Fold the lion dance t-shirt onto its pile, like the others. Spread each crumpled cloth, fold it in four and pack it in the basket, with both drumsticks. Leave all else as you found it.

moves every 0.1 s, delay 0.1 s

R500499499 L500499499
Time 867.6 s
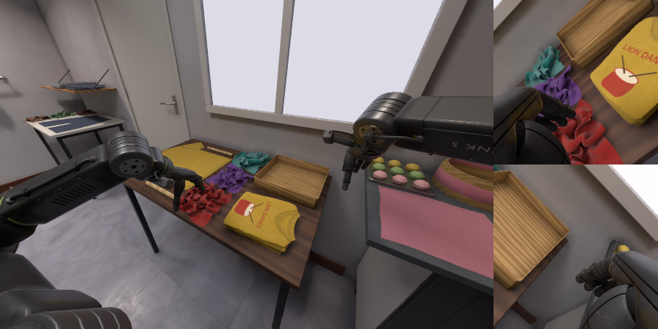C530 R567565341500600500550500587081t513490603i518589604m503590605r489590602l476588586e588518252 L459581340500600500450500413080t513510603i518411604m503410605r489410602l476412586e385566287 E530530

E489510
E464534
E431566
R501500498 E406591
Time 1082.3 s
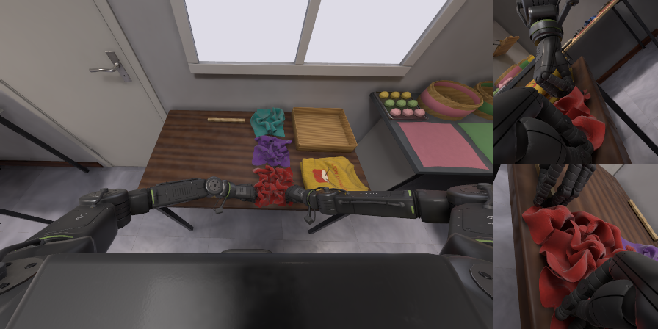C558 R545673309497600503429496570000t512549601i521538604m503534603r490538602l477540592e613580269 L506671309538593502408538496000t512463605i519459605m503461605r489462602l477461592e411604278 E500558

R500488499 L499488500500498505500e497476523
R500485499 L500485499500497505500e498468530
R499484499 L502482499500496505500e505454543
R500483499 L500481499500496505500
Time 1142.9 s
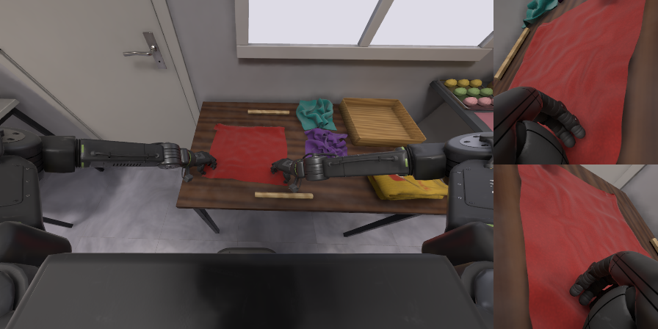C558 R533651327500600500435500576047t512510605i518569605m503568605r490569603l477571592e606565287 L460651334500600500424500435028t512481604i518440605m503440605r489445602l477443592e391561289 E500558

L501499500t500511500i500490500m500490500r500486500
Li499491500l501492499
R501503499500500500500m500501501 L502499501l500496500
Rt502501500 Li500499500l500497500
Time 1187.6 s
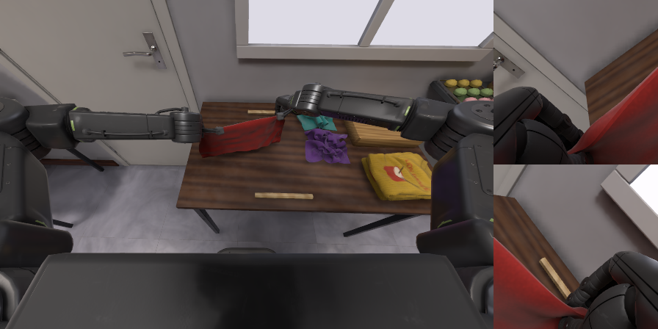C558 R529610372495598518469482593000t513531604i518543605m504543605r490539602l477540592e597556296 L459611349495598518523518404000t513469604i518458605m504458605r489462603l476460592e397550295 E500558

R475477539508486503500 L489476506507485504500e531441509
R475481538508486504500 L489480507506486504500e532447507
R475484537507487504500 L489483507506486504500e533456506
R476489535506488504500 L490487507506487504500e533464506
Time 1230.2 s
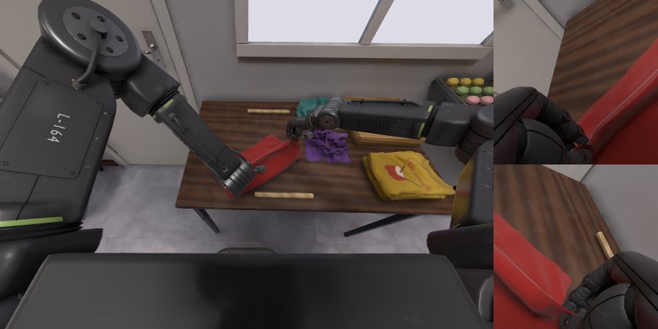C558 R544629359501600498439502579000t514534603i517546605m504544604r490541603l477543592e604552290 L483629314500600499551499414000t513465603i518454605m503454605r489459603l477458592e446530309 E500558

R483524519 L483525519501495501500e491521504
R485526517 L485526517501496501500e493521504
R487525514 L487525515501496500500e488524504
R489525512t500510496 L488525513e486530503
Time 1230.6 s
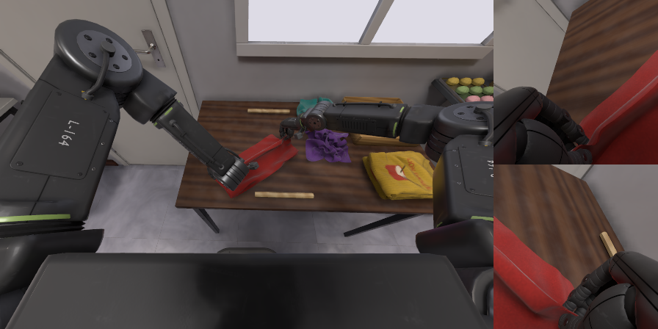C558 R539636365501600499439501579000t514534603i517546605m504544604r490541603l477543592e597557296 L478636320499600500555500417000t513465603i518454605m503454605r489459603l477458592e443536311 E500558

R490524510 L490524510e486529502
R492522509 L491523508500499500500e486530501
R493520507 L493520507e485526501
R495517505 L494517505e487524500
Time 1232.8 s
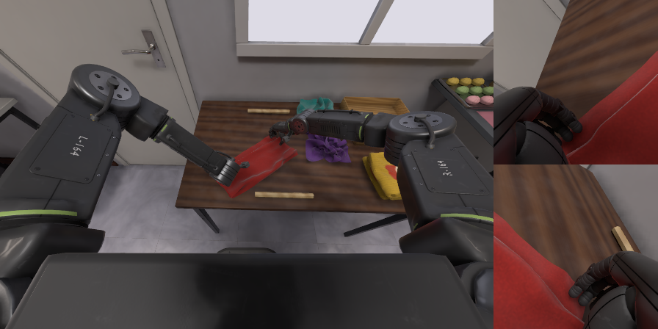C558 R533648373501600500439501579044t512511604i518567605m503568605r490568602l477570592e585567302 L472648327500600500557500418044t512489604i518432605m503432605r489433602l477430592e434550311 E500558

R496499503 L497500504
R496499502 L497500503
L497500502
R498499500
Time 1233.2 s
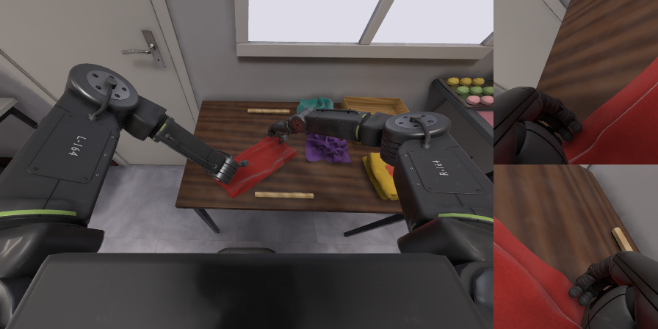C558 R533648374501600500439501579044t512511604i518567605m503568605r490568602l477570592e583567302 L472648329500600500557500418044t512489604i518432605m503432605r489432602l477430592e433550311 E500558

hold
hold
hold
R501498498502500502500t500506500i500495500m500495500r500495500l500495500 L501498498502500501500t500495500i500505500m500505500r500505500l500505500
R502497496504500503500 L502498496504500502500
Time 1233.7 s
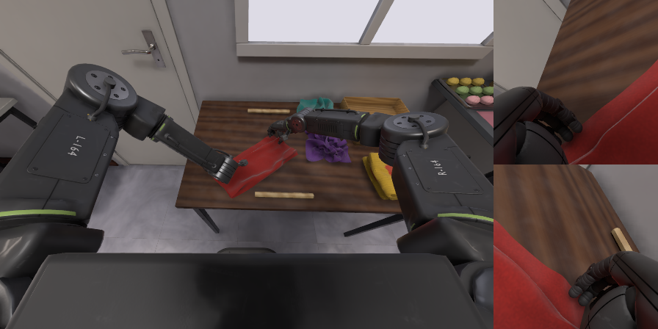C558 R532648374501600500439501579044t512511604i518567605m503568605r490568602l477570592e583568302 L471648329500600500557500418044t512489604i518432605m503432605r489432602l477430592e433550311 E500558

R503497495506500505500i500495500m500495500r500495500l500495500 L503497495506500504500t500495500i500505500m500505500r500505500l500505500
R504497493508500506500t500504500i500495500m500495500r500495500l500495500 L504497494508500505500t500496500i500505500m500505500r500505500l500505500e518502503
R504497493508500506500t500504500i500495500m500495500r500495500l500495500 L505497494508500505500t500496500i500505500m500505500r500505500l500505500
R504497493507500506500i500495500m500495500r500495500l500495500 L504497494508500505500i500504500m500505500r500505500l500505500
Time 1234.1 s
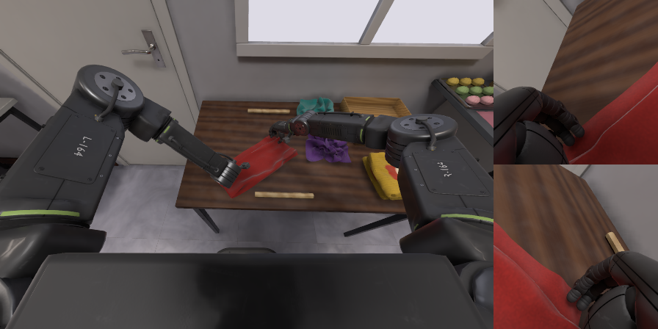C558 R533647374496600506439493579031t513517604i518560605m503561605r490561602l477562592e586568301 L472647328496600506557507418031t512483604i518439605m503439605r489439602l477438592e435551311 E500558

Rt500504500i500495500m500495500r500495500l500495500e507499496 Lt500496500i500504500m500505500r500505500l500505500e525493501
Rt500504500i500495500m500495500r500495500l500495500 Lt500496500i500504500m500505500r500505500l500505500
R499498497501500501500t500504500i500495500m500495500r500495500l500495500 Lt500496500i500504500m500505500r500505500l500505500
Rt500504500i500495500m500495500r500495500l500495500 Lt500496500i500504500m500505500r500505500l500505500
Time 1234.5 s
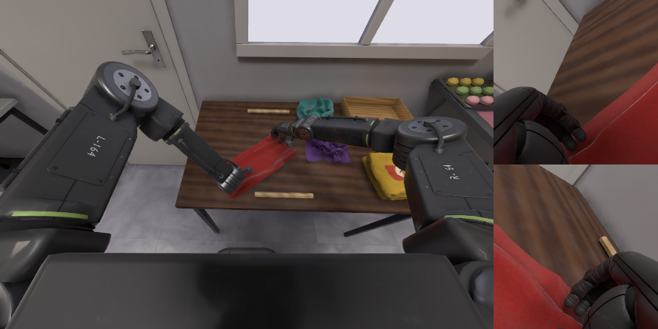C558 R534647373491599511440486578020t513522604i518554605m503554605r490555602l477556592e589568299 L472647327492599512557514419021t513479604i518444605m503446605r489445602l477444592e442550312 E500558

Rt500504500i500495500m500495500r500495500l500495500 Lt500496500i500505500m500505500r500505500l500505500
Rt500504500i500495500m500495500r500495500l500495500 Lt500496500i500505500m500505500r500505500l500505500
R499499498t500504500i500495500m500494500r500495500l500495500 Lt500496500i500505500m500505500r500505500l500505500
Rt500504500i500494500m500494500r500495500l500495500 Lt500496500i500505500m500505500r500505500l500505500
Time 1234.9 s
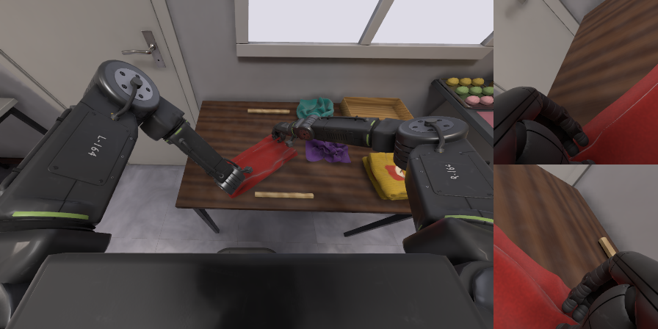C558 R534647373491599511439486578011t513526604i518549606m503549606r490549602l477551592e589567299 L473647327492599512557514419012t513475604i518449605m503451605r489451602l476449592e443549312 E500558

Rt500505500i500494500m500494500r500495500l500495500 Lt500496500i500505500m500505500r500505500l501505500
Rt500505500i500494499m500494500r500495500l500495500 Lt500496500i500505500m500505500r500506500l501505500
Rt500505500i500494498m500494499r500495500l500495500 Lt500495500i500505500m500505500r500506500l500505500
Rt500505500r500495500l500495500 Lt500495500i500505499m500505500r500505500l500505500
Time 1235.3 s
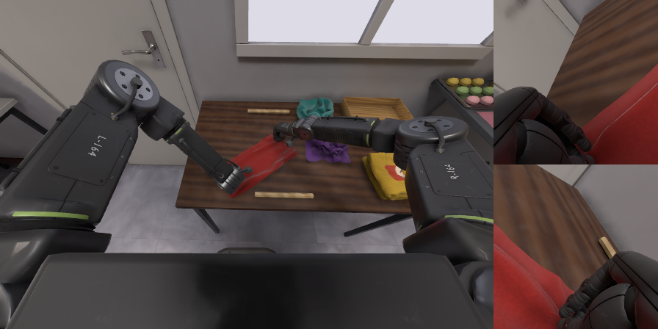C558 R534647373491599511440486578000t513531605i518542605m503541606r490543602l477544592e589567299 L473647327492599512557514419001t513470604i518456606m503458605r489458602l477456592e443549312 E500558

Rt500506500 Lt500495500i500506498
Rt500507500m500499500 Lt500494500
Rt500508499 Lt500492499
Rt501508497i499499499m500498499 Lt500491499
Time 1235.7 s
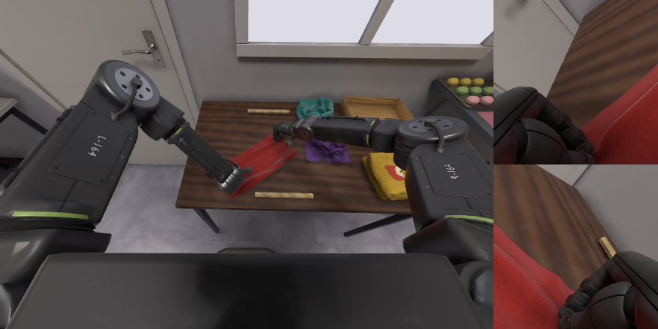C558 R534647373491599511440486578000t512534606i518541605m503539606r490539602l477540592e589567299 L473647327492599512557514419000t513468606i518459605m503460606r489462602l477460592e443549312 E500558

Rt501515495i499494498m500496498 Lt500492497i499501499m500503498
Rt502519493i499491496m501495497 Lt501486495i499504498m501505497
Ri499490496 Lt502480493i499509497m501507497
Lt502480493m501507496
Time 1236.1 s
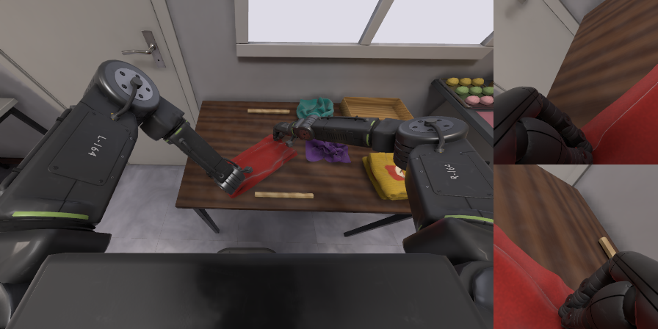C558 R534647373491599511440486578000t512539605i519542605m503539606r490538602l477540592e589567299 L473647327492599512557514419000t513464605i518459605m503459607r489462602l477460592e443549312 E500558

hold
hold
Lt503486494
R499499497
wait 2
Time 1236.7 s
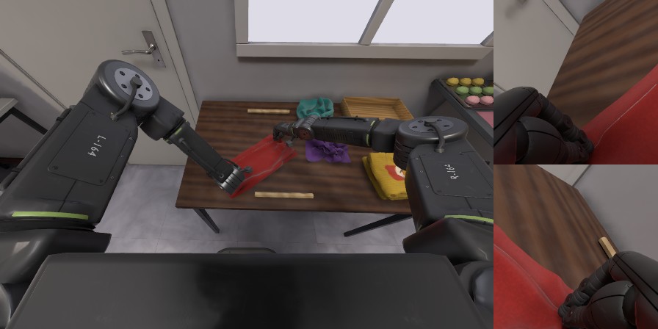C558 R534647373491599511440486578000t512539605i519542606m504539605r490538602l477540592e589567299 L473647327492599512557514419000t511459604i519458605m503463605r489462602l477460592e443549312 E500558

hold
hold
R498499499500500499500 L499500500499500499500t502487495m501503499
R498499500499500499500t502505498i499497499m500503500r499507501l498505501 L498500500t502497498i498503498m500496500r500493501l498495501
R497499501498500498500t501487501i500511501m499516501r499516501l497518502 L498500501498500498500t501514501i500489501m499482502r499485501l497482502
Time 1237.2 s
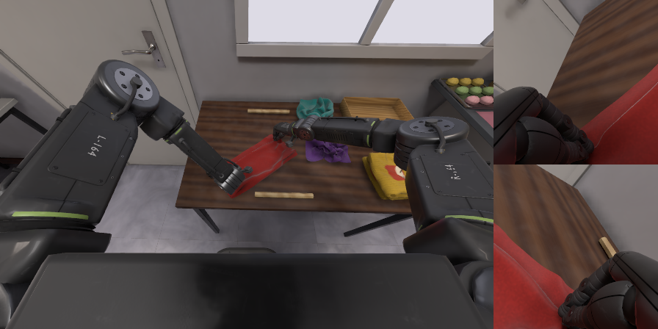C558 R534647372491599511440486578000t512539604i519542606m504539605r490538602l477540592e590567299 L473647327492599512557514419000t512459604i519458605m503463605r489462602l477460592e443549312 E500558

R497499501498500498500t500476500i499520500m499525501r499522500l499524500 L497500501497500498500t500524501i500478501m499473502r500477501l499475500e489503499
R497499501497500497500t500478500m500519500r500520499l501519499 L497500502497500498500t500523501i499480499m500478501r500482499l502479499e484504499
R497499500t500483499i499514499m500512499r501512499 L497499502497500498500t500518500i498486499m501488499r501490499l502489498e482507499
R497498500497500498500m500506499r501507499l502506499 L497499502497500498500m500494499r501493499l502495499e485505499
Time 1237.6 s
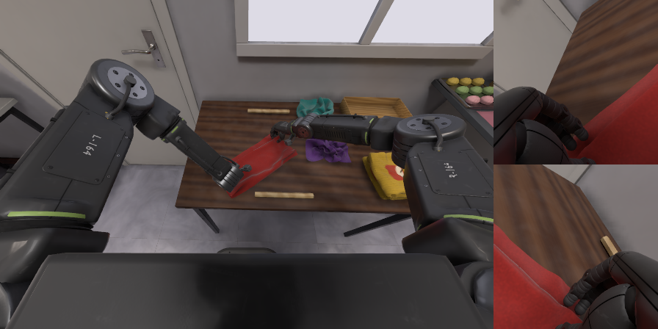C558 R533647373493599509439489579025t513521605i518559606m503560606r489559603l475562593e588566300 L472647328494599509557511419025t513478605i519440606m503440606r489441603l475437593e440549312 E500558

R497499500498500498500 Le489501498
R497499501497500498500 L497500501498500498500m500498500
R497499501498500498500 L498499501498500498500
R497498501498500498500 L498499502497500498500
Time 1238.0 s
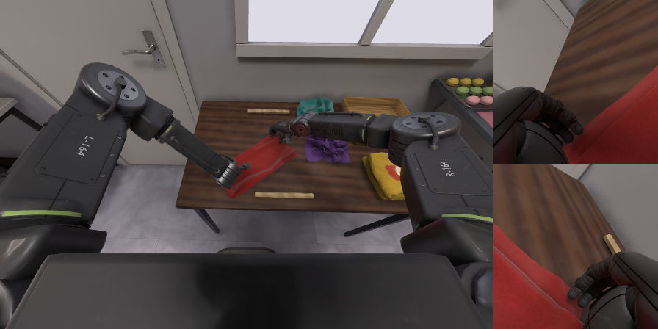C558 R533647374495600506439492579039t513514604i518565605m503565605r489566602l477567592e587567301 L472647329496600506557508418039t513486605i517434605m503434605r490435602l477433592e437550312 E500558

R497498501498500497500 L497499502497500498500
R497498501497500497500 L497499502497500498500
R497499501 L497499502497500498500
R497499501497500498500 L498499502497500498500
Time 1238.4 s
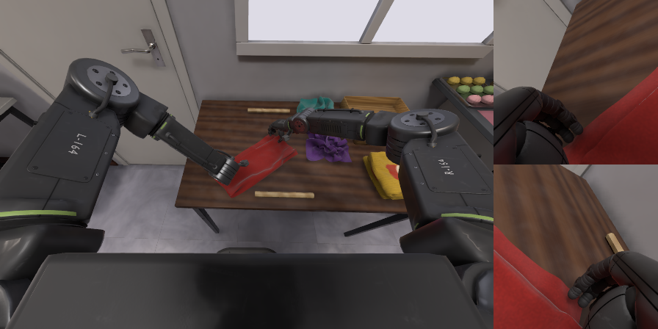C558 R532646374498600503439496579040t513513604i518565605m503566605r489566602l477567592e585565302 L471646329498600503557504418040t513487605i517434605m504434605r490434602l477433592e434548311 E500558

R498499501498500498500 L498499501
hold
L499499500499500499500
R499499499
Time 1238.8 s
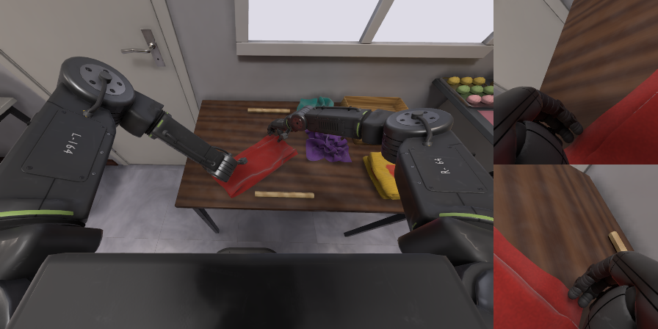C558 R532646375500600501439499579040t513513604i518565605m503566605r489566602l477567592e583566303 L471646330499600500557501418040t513487605i517434605m504434605r490434602l477433592e433547311 E500558

hold
hold
R500501496 L503501498501500500500
R501502493500500501500 L506503496502500501500
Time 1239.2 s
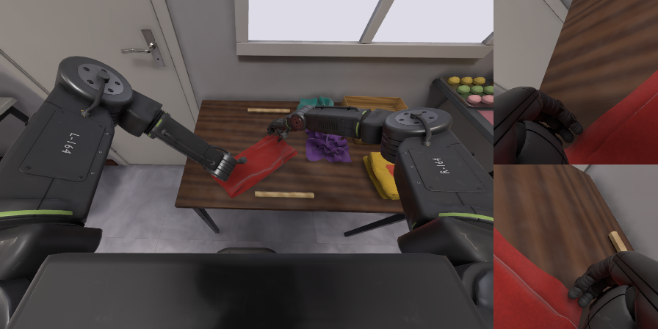C558 R531646375500600501439500579040t513513604i518565605m503566605r489566602l477567592e583566303 L471646330500600500557500418040t513487605i517434605m504434605r490434602l477433592e432547311 E500558

R502503491501500501500 L509504495
R502503491501500502500e504499497 L509504495502500501500
R501502493 L507503496e506508501
Le501508500
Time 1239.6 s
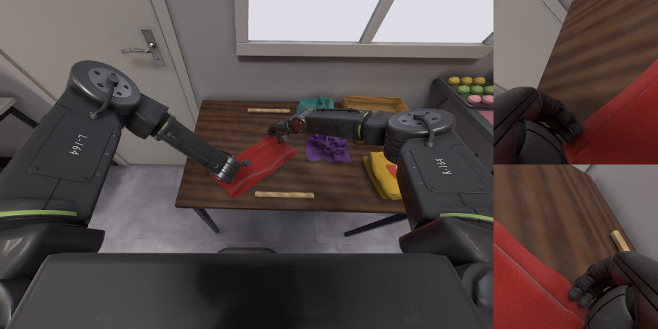C558 R532647373499600501439498579040t513513604i518565605m503566605r489566602l477567592e584566302 L473647329499600501557502418040t513487605i517434605m504434605r490434602l477433592e435549311 E500558

hold
hold
hold
hold
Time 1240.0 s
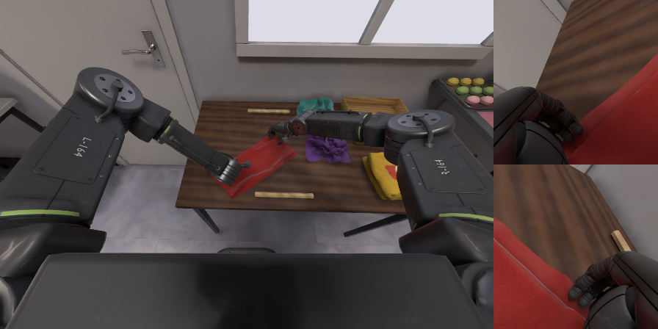C558 R532648373498600501439498579040t513513604i518565605m503566605r489566602l477567592e585566302 L474648329499600502557502418040t513487605i517434605m504434605r490434602l477433592e435552311 E500558

hold
R499500498 L500500499
L500501499
R499501498 L500502499
hold
L499502499
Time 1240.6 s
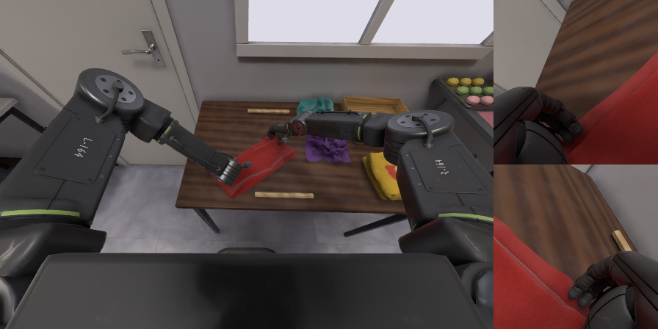C558 R532649373498600501439498579040t513513604i518565605m503566605r489566602l477567592e584566302 L474649329499600502557502418040t513487605i517434605m504434605r490434602l477433592e435552311 E500558

L499502499
R500500499 L499502499
hold
hold
hold
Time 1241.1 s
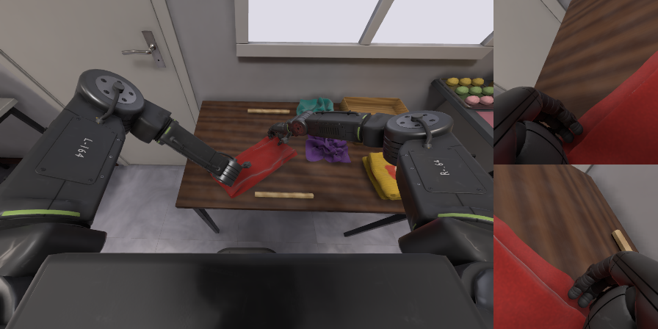C558 R532649373498600501439498579040t513513604i518565605m503566605r489566602l477567592e584567302 L474649329499600502557502418040t513487605i517434605m504434605r490434602l477433592e435553311 E500558

R499500498
hold
hold
L500502499501500501500
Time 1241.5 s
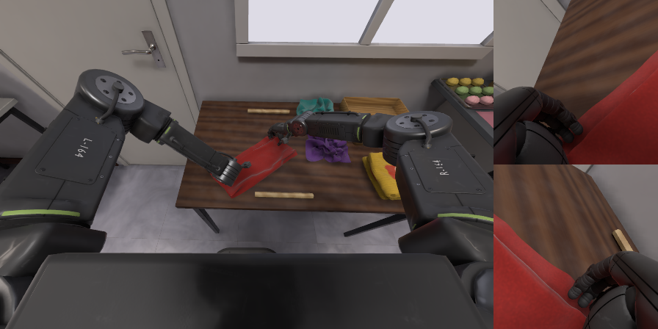C558 R532649373498600501439498579040t513513604i518565605m503566605r489566602l477567592e584567302 L474649329499600502557502418040t513487604i517434605m504434605r490434602l477433592e435552311 E500558

hold
hold
L499502499t500501500
Rt500506500i500494500m500494500r500495500l500495500 Lt500494500i500506500m500506500r500506500l500505500
R501500498t500511500i500488500m500489500r500489500l500489500 L500501498t500489500i500512500m500511500r500511500l500510500
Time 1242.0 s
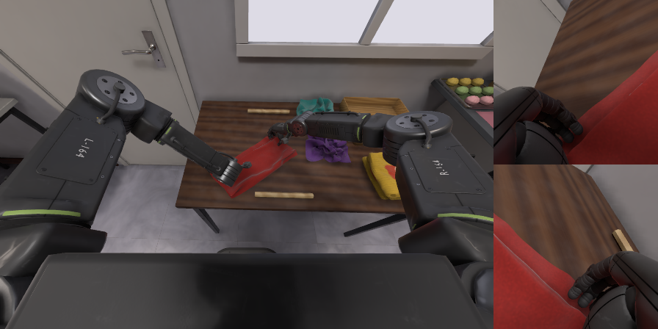C558 R532649373498600501439498579040t513513604i518565605m503566605r489566602l477567592e584567302 L474649329499600502557502418040t512487604i517434605m504434605r490434602l477433592e435553311 E500558

R501500497t500512500i500488500m500488500r500488500l500489500 L501501497t500488500i500512500m500512500r500512500l500511500
R502501496t500508499i500496499m500498499r500493500l500494500 L501501496t500490500i500506500m500505500r500506500l500504500
R502501495t501515496i499493498m500497499r500494500l500495500 L501501496t500496500i500503500m500504500r500503500l500504500
Rt502520493i499490497m500495498r500495500l500495500 L501501496t501500500i500502500m500501500r500503500l500504500
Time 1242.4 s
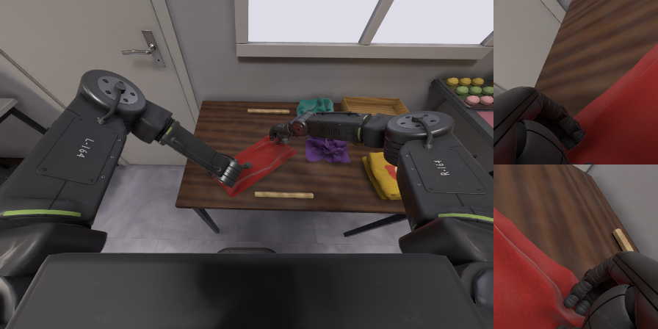C558 R532649372498600501439498579018t513524604i518554605m503555605r489555602l477556592e585567302 L474649328499600502557502418019t512477605i517446606m504446605r490446602l477443592e435553312 E500558

R502500495 L502502496t501492498i500507498m500504499r500508500l500509500
Ri500494498m500495499r500497500l500497500 L502501496t502485495i500510497m500505498
R501500495t500506498r500497500l500497500 L502501496i500509497m500505498
R501501497t500503500i500496499 L501501497t501493498i500505499m500503499r500503499l500502500
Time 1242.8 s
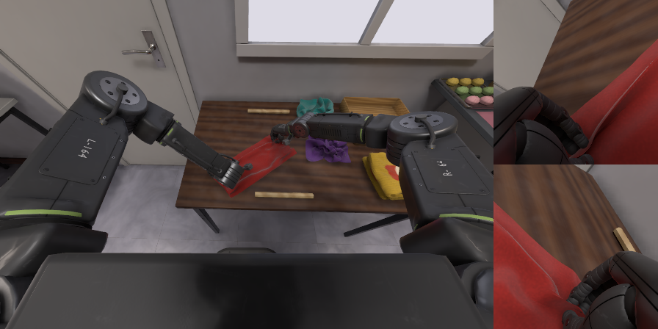C558 R533649371498600501439498579000t514538600i517549604m503551604r489549602l477551592e586566302 L475649327499600502557503418003t514467602i517453604m504450604r490453603l477451592e436553311 E500558

Rt500501500i500497499r500498500l500498500 Lt500500501i500501500m500501500l500502500
Rt499498502i500498500m500499501 Lt499503501
R500500498t499496502r500499500l500499500 Lt499503501r500502500l500502500
Rt499495502i500499500m500500501r500499500l500499500 Lt499503501i500500501m500500501
